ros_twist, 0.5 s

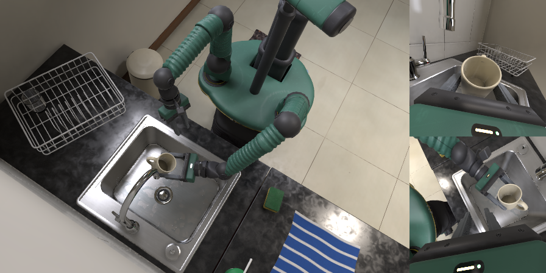R 449 -148 228, 9 33 -94, 96 -27 0, 37. L 587 -154 111, 37 -90 -23, -93 -38 -1, 77. Base. Camera 887 125 1351, -37 -15 -92, -52 85 8

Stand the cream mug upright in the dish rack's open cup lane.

right_twist: {linear: {x: 0.000, y: 0.000, z: 0.000}, angular: {x: 0.00, y: 0.00, z: 0.00}}
right_gripper: {position: 0.037}
left_twist: {linear: {x: -0.105, y: 0.069, z: 0.049}, angular: {x: 0.33, y: 0.03, z: -0.56}}
left_gripper: {position: 0.067}
cmd_vel: {linear: {x: 0.000, y: 0.000}, angular: {z: 0.000}}
